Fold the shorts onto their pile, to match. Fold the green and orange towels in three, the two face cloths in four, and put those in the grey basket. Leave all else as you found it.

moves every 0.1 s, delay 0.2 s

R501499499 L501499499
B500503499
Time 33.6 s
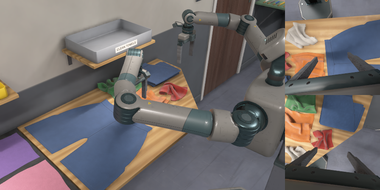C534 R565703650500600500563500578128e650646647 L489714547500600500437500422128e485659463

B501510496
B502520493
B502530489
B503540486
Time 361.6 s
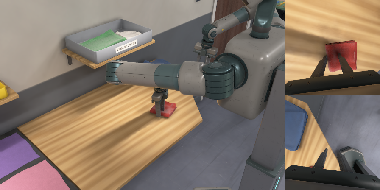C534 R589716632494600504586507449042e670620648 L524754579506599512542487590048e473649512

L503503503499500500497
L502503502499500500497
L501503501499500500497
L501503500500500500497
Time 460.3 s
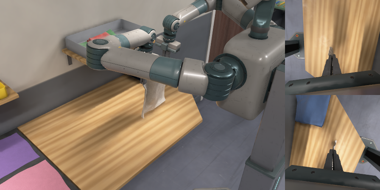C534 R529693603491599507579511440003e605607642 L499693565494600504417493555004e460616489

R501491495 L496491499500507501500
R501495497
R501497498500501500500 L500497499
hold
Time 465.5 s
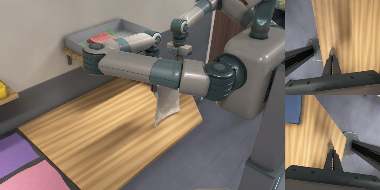C534 R549695583507600493573490433003e605608642 L513694545507599493427510568004e457618482

R485522513 L485522513
R482520516 L482520516
R481519517 L480519517
R481519517e493511498 L480520517
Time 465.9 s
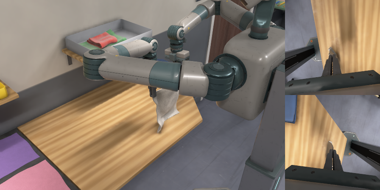C534 R547703585510599491573486433003e604615643 L511703547510599490427514567004e457625483

R480519517501501501500 L481520516501500501500
R481520517 L481520516
R481520516501500502500 L481520516501500502500
R482521516501500502500 L481520516501500502500
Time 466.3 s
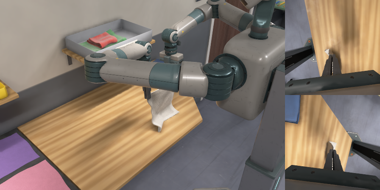C534 R540710591510599491573486433003e601619642 L504710553510599491427514567004e458629485

R482521516502500502500 L482521516502500502500e503511508
R483522516502500502500 L483522515502500502500e503510508
R483522515503500503500 L483522515503500503500
R483523514 L483522515
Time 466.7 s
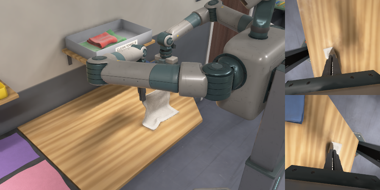C534 R534718597509599492573488432003e599624641 L498717559509599491427512568004e459633488

R483522514502500503500 L483523515503500503500
R483523515502500503500 L484523514503500503500
R484523515503500503500 L484524514503500503500
R484523514503500504500 L484523514503500503500
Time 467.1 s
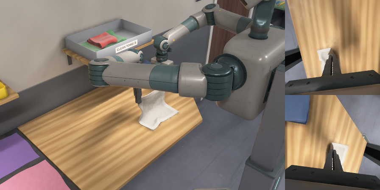C534 R528725602506600494573491432003e596629640 L492725564506600494427509568004e460637491

R484523513503500504500 L484523513503500504500
R487520512503500504500 L486520511
R489516510503500503500 L489516509503500503500
R493511507 L493512507502500502500
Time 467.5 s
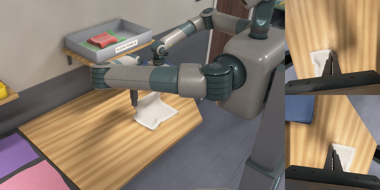C534 R522734608503600497573496432003e594634638 L487734569503600497427504568004e462642493

R495507504 L495507505502500502500
R497504502501500501500
L499501500
hold
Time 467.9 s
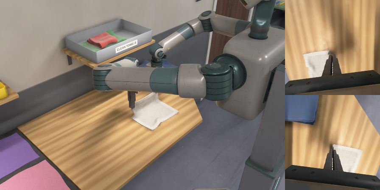C534 R519739611501600500573499432003e592637637 L483739572501600499427501568004e463645494

hold
hold
R504495497 L503495497
R507490494500500501500 L505490494501500501500
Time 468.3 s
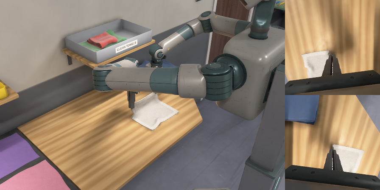C534 R518739611500600500573500432003e592637637 L483739573500600500427500568004e463645494

R512485489501500501500e504488504 L509485490e496489494
R516482485501500502500 L513482486501500502500
R519483482502500502500 L518483483501500502500
R522486481502500502500 L521486480502500502500
